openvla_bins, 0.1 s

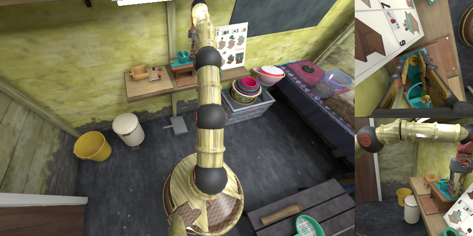R 114 -449 949, 0 53 85, -4 85 -53, 24. Base. Camera 1485, 0 -54 -84

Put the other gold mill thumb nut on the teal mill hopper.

128 128 128 128 130 130 74 128 128 128
